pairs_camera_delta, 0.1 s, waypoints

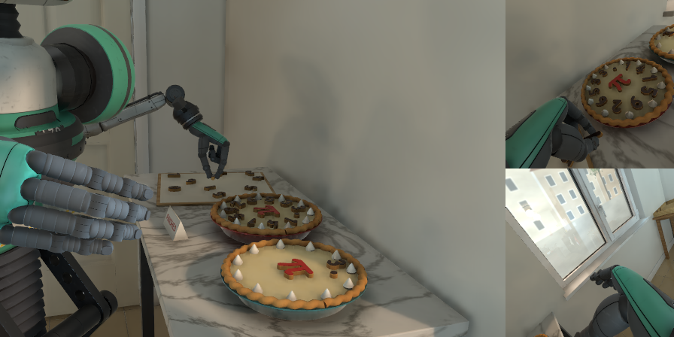R -140 18 468, 62 22 75, 75 13 -65, 96, tips 15 -12 123, 21 106 124, 4 106 125, -13 107 122, -28 104 102. L -102 13 1336, -3 100 3, -100 -3 -7, 0, tips 15 -38 124, 16 -57 126, 7 -45 64, -10 -42 57, -22 -42 51. Base. Camera 473, 3 -96 -27

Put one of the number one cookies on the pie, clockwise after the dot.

R: position x=+1 y=+1 z=+0 rotation rx=+0.0 ry=+0.0 rz=+0.0 | L: position x=+70 y=+19 z=-98 rotation rx=-6.5 ry=+26.6 rz=+8.3 thumb thumb_x=+1 thumb_y=-8 thumb_z=-3 index index_x=+1 index_y=+8 index_z=-3 middle middle_x=+0 middle_y=+0 middle_z=+0 ring ring_x=+0 ring_y=+0 ring_z=+0 little little_x=+1 little_y=+1 little_z=+1 | base forward=-1 left=+0 turn_left=+0.0
